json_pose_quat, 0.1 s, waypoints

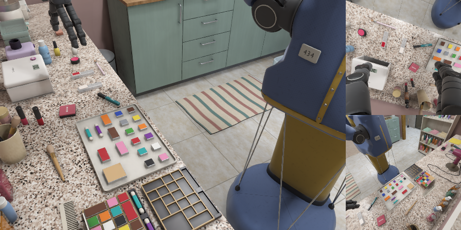R 632 -723 260, 0 0 -100, 0 100 0, 152, tips 0 -92 177, 15 90 178, -15 90 178. Base. Camera 1002 235 667, -52 -57 -64, -73 68 0
{"arm": {"position": [0.632, -0.723, 0.260], "rotation": [0.001, 0.000, -1.000, -0.001], "gripper": 0.152, "thumb": [0.000, -0.092, 0.177], "index": [0.015, 0.090, 0.178], "middle": [-0.015, 0.090, 0.178]}, "base": [0.000, 0.000, 0.000]}

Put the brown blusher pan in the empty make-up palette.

{"arm": {"position": [0.632, -0.724, 0.260]}, "base": [0.007, 0.053, 0.001]}
